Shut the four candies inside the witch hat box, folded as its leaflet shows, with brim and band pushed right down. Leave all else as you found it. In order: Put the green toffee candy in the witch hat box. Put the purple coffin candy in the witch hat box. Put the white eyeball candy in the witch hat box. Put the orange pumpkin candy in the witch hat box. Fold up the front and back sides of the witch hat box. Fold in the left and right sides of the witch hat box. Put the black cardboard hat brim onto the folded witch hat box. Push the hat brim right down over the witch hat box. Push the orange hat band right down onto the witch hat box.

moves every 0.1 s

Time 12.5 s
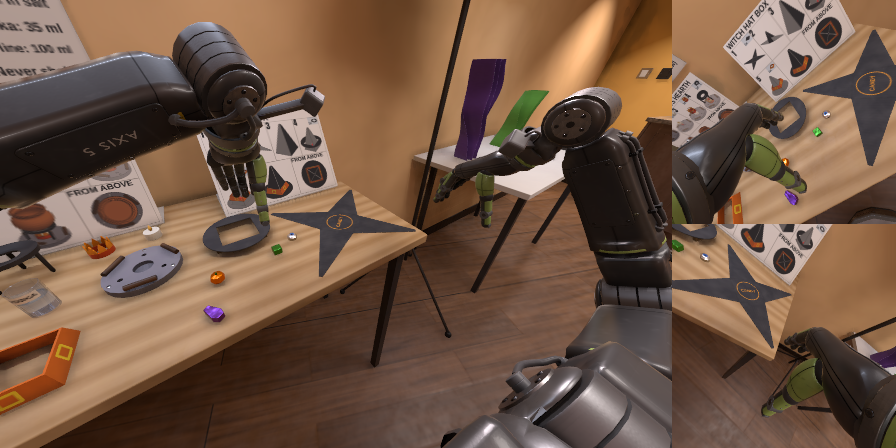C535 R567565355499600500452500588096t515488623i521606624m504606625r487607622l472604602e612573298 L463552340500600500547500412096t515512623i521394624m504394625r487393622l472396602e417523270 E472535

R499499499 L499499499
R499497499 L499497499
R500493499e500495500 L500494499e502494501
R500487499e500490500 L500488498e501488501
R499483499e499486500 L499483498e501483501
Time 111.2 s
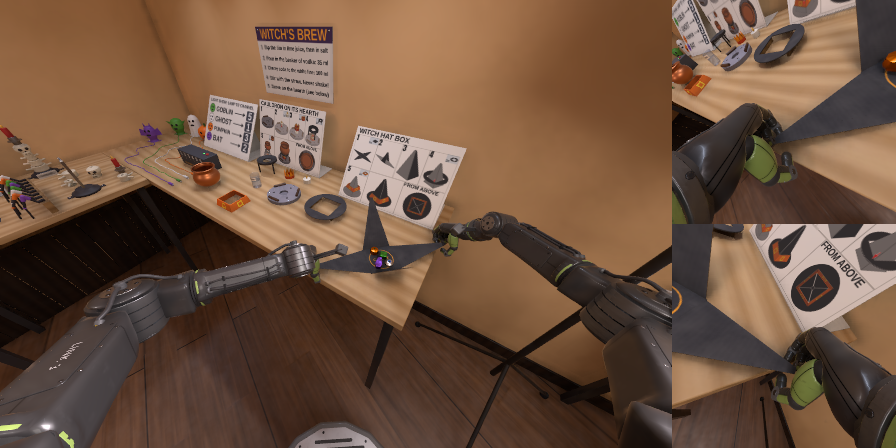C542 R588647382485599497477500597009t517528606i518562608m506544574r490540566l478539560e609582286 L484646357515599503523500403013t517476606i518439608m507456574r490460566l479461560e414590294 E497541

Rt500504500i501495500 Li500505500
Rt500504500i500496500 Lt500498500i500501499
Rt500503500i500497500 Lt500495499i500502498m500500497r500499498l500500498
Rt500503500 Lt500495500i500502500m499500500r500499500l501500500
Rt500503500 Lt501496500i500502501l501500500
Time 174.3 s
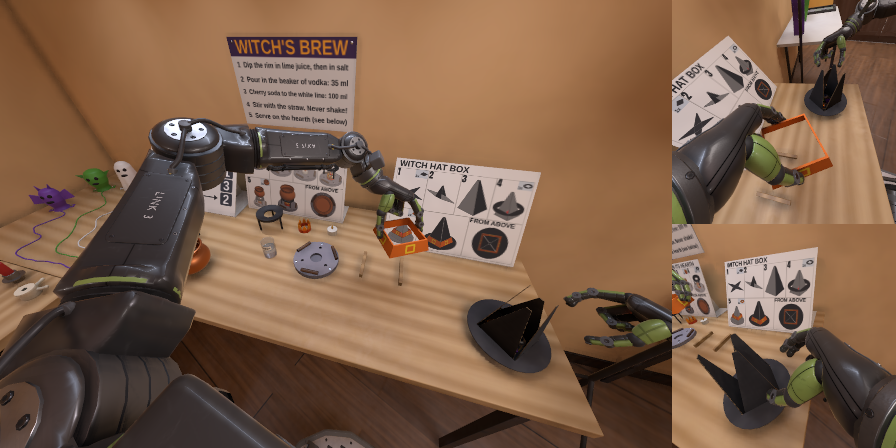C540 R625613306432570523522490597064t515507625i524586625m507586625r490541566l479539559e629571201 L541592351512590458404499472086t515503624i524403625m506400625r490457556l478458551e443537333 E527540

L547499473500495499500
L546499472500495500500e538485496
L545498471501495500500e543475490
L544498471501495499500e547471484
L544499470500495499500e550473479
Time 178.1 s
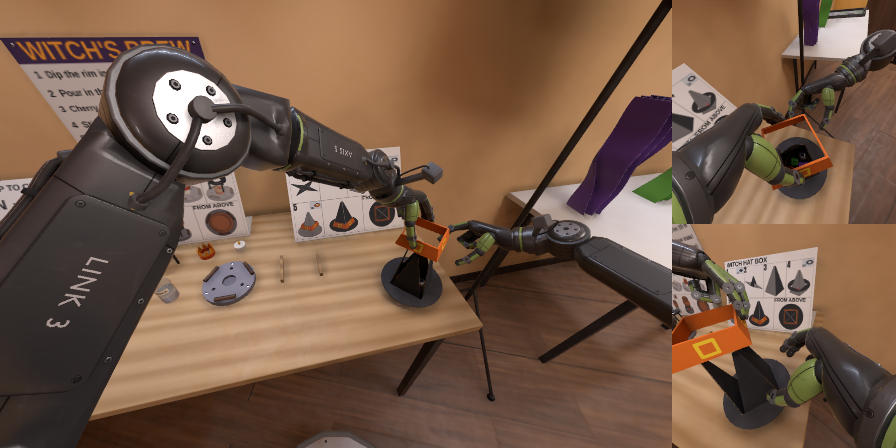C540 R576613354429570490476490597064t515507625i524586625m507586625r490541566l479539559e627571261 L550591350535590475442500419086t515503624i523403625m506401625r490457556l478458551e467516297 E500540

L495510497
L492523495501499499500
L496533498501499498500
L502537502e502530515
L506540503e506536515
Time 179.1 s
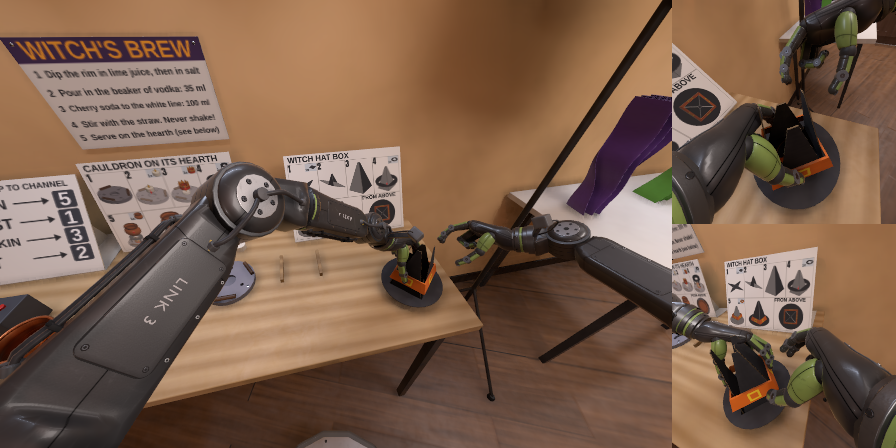C540 R576613354429570490476490597064t515507625i524586625m507586625r490541566l479539559e627571261 L553628352537590475442501418086t515503624i523403625m506401625r490457556l478458551e468543307 E500540

L499522499
L499518499
L499513499
L499511498
L499506498
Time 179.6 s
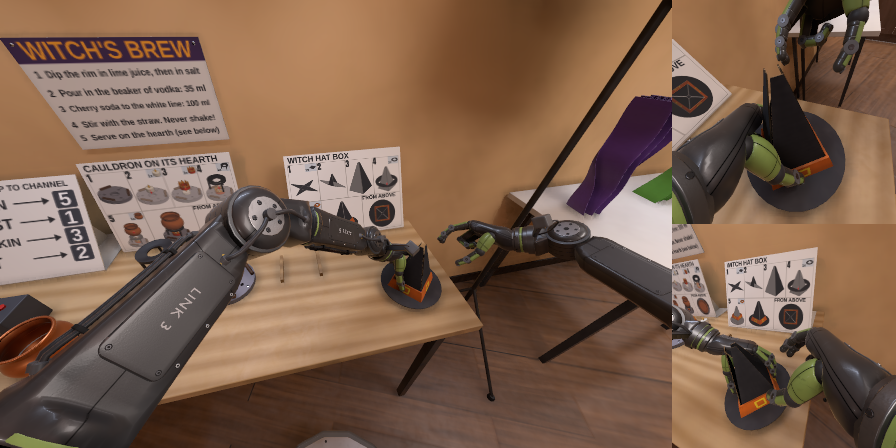C540 R576613354429570490476490597064t515507625i524586625m507586625r490541566l479539559e627571261 L553636352537590476442502418086t516503624i523403625m506401625r490457556l478458551e469551308 E500540

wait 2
Lt499482501i500510501m500509500
Lt500494501i500503501m500503501
Lt500501500i500499500m500499500
Lt500503500i500497500m500497500
L499500498t500504500i500495500m500495500
Lt499509498i499495499m500493500r500502503l500502504
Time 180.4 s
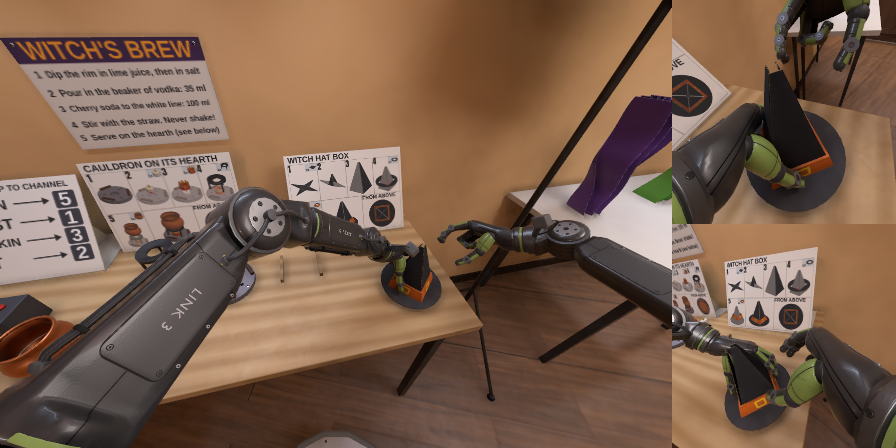C540 R576613354429570490476490597064t515507625i524586625m507586625r490541566l479539559e627571261 L553637352537590476442501418094t516507624i524399625m506397625r490457556l478458551e469552308 E500540

Li500495499m500495500r500503504l500501503
Lt499506498i500497499m500498500r500502506l501502506
Lt500502499i500495498l500500503
Lt500499501i500498499m500501500r500500502l500500503
Lr500500502l500500502
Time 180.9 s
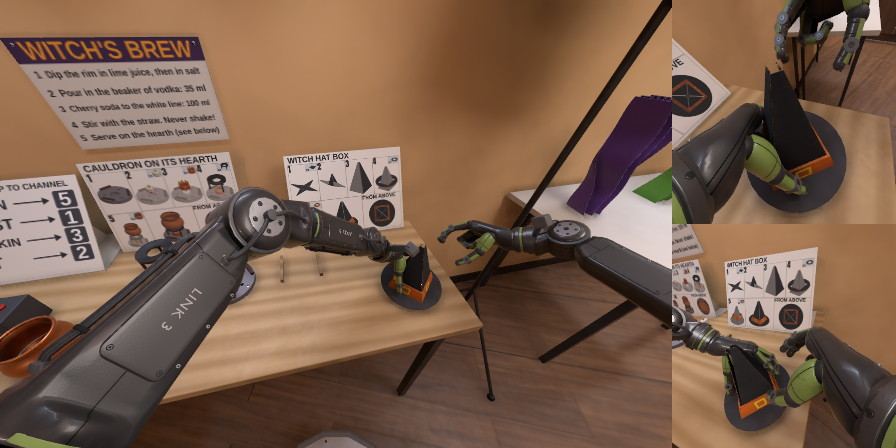C540 R576613354429570490476490597064t515507625i524586625m507586625r490541566l479539559e627571261 L553637352537590476442501418096t515514622i523396625m506393625r490460562l478460557e469552308 E500540

Lt500498501i500499500r500500502
Lr500500502
Lr500500502l501500501
Lr500500502
hold
Ll500501501
hold
L499498499
hold
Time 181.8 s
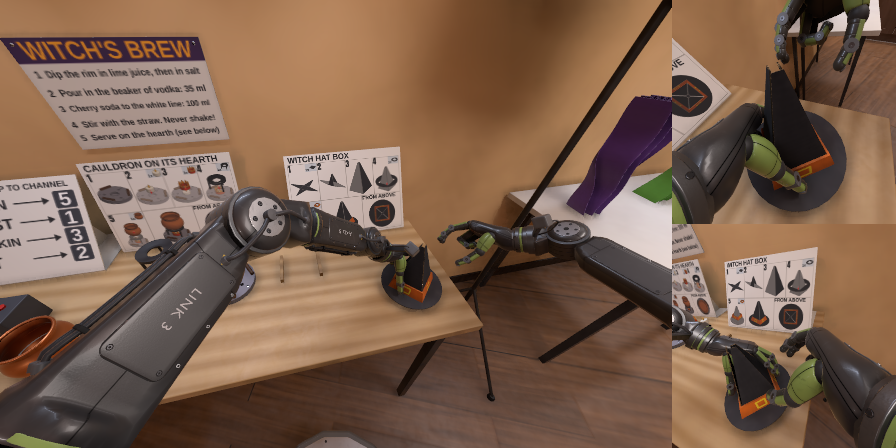C540 R576613354429570490476490597064t515507625i524586625m507586625r490541566l479539559e627571261 L553636352537590476442501418096t515512623i523394624m506394625r490460566l479461560e469552308 E500540

L499497499
hold
L498496499
L496486500
L493475504
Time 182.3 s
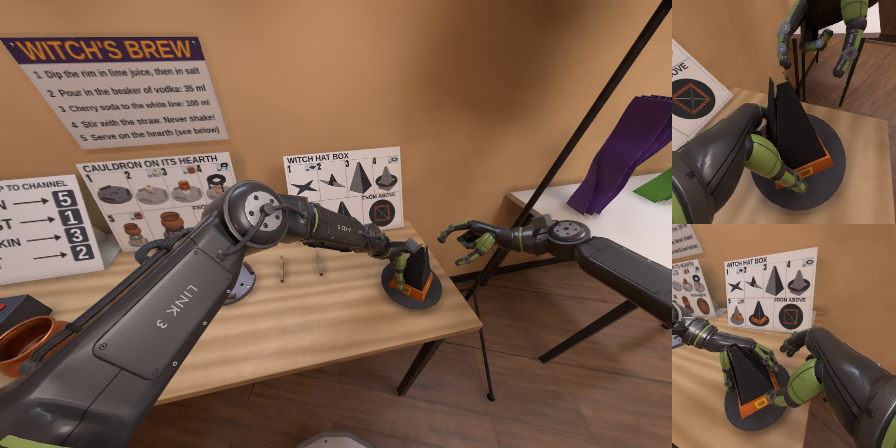C540 R576613354429570490476490597064t515507625i524586625m507586625r490541566l479539559e627571261 L552632353537590476442502418096t515512623i523394624m506394625r490460566l479461560e468549308 E500540

L485468510
L476465515
L471463519e475485504
L469464520
L470466520
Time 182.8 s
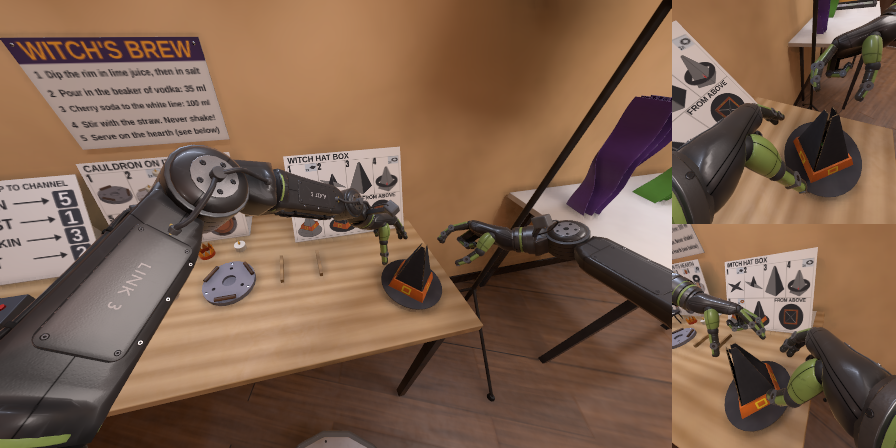C540 R576613354429570490476490597064t515507625i524586625m507586625r490541566l479539559e627571261 L539614362537590476443502418096t515512623i523394624m506394625r490460566l479461560e457539309 E500540

L473468518
L478474514
L484481510e489500501
L492490504
hold
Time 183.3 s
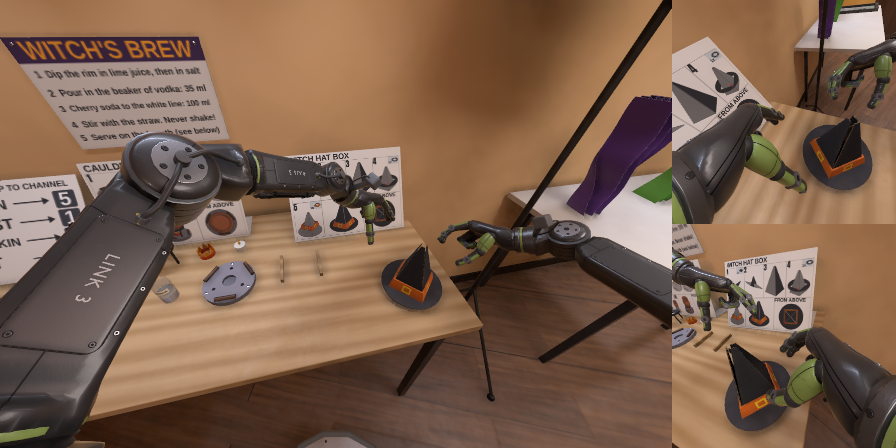C540 R577613354429570490476490597064t515507625i524586625m507586625r490541566l479539559e627571261 L531604368537590476442501418096t515512623i523394624m506394625r490460566l479461560e450535309 E500540

L499499499
hold
hold
hold
hold
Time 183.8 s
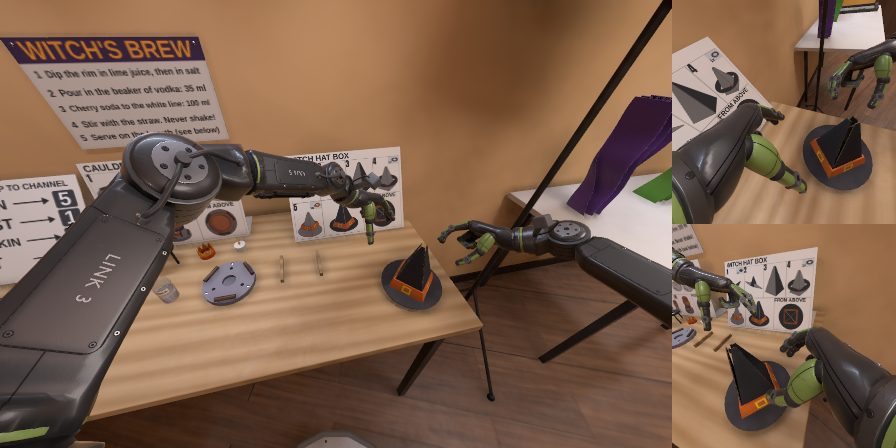C540 R577613354429570490476490597064t515507625i524586625m507586625r490541566l479539559e627571261 L531604368537590476442501418096t515512623i523394624m506394625r490460566l479461560e450535309 E500540

hold
hold
hold
hold
hold
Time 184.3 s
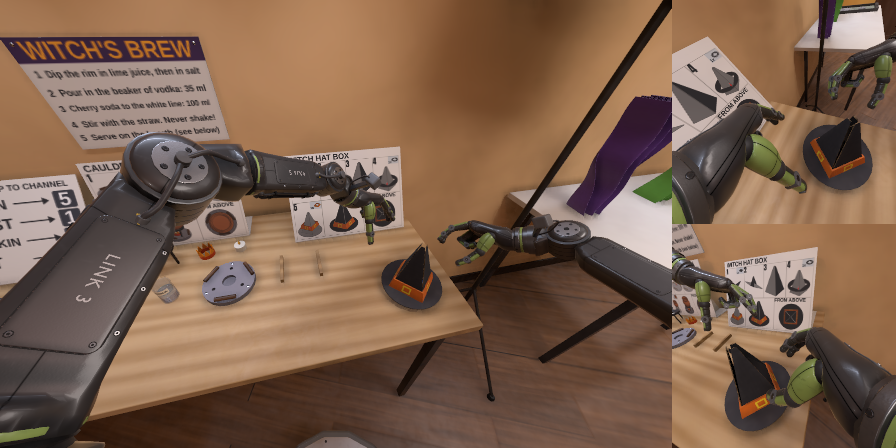C540 R577613354429570490476490597064t515507625i524586625m507586625r490541566l479539559e627571261 L531604368537590476442501418096t515512623i523394624m506394625r490460566l479461560e450535309 E500540

done
